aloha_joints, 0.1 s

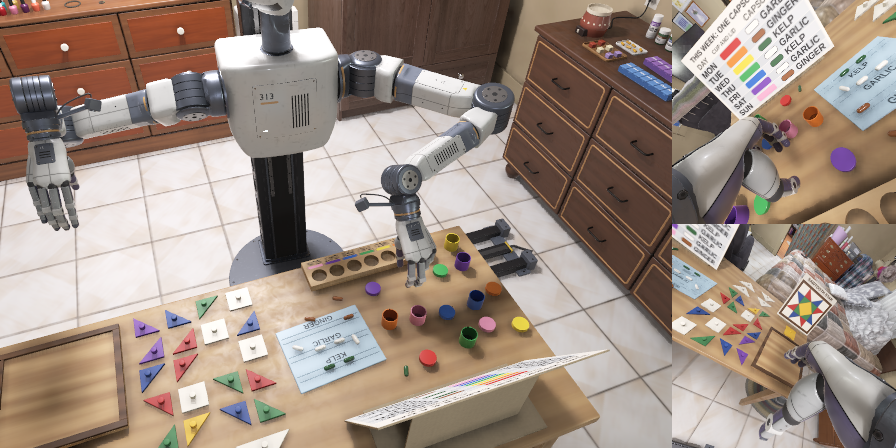R joints -38 73 81 119 89 -97 12, 354 -493 278, 0 0 -100, 100 0 0, 96, tips 15 -12 123, 21 106 124, 4 106 125, -13 107 122, -28 104 102. L joints 90 51 -99 117 -131 72 -100, 547 188 70, 0 0 -100, -100 -9 0, 46, tips 15 -16 124, 24 -77 126, 6 -77 126, -10 -40 66, -22 -39 60. Torso joints 577. Base. Camera 1266 -197 1025, -68 20 -71, 27 96 1
[1.567, 0.887, -1.735, 2.047, -2.289, 1.264, -1.739, 0.47, 0.015, -0.016, 0.124, 0.024, -0.077, 0.126, 0.006, -0.077, 0.126, -0.010, -0.040, 0.066, -0.022, -0.039, 0.060, -0.666, 1.273, 1.422, 2.078, 1.553, -1.695, 0.212, 1.00, 0.015, -0.012, 0.123, 0.021, 0.106, 0.124, 0.004, 0.106, 0.125, -0.013, 0.107, 0.122, -0.028, 0.104, 0.102, 0.577, 0.000, 0.000, 0.000]

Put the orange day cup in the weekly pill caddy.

[1.568, 0.736, -1.727, 1.878, -2.263, 1.248, -1.751, 0.48, 0.015, -0.016, 0.125, 0.024, -0.077, 0.125, 0.006, -0.077, 0.126, -0.010, -0.041, 0.066, -0.021, -0.039, 0.059, -0.665, 1.272, 1.424, 2.078, 1.554, -1.696, 0.213, 1.00, 0.015, -0.012, 0.123, 0.021, 0.106, 0.124, 0.004, 0.106, 0.125, -0.013, 0.107, 0.122, -0.028, 0.104, 0.102, 0.577, 0.000, 0.000, 0.000]
